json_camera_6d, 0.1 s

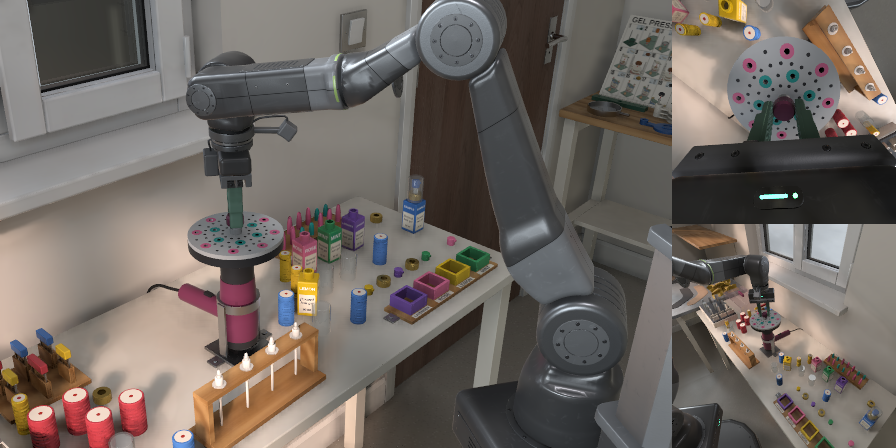R -162 -14 1254, -2 89 46, 20 45 -87, 27. Base. Camera 831, 2 -89 -46
{"arm": {"position": [-0.162, -0.014, 1.254], "rotation": [0.980, -0.074, 0.186, 0.199, 0.453, -0.869], "gripper": 0.027}, "base": [0.000, 0.000, 0.000]}

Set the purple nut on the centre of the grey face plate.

{"arm": {"position": [-0.162, -0.014, 1.254], "rotation": [0.995, 0.064, -0.080, -0.101, 0.457, -0.884], "gripper": 0.023}, "base": [0.000, 0.000, 0.000]}
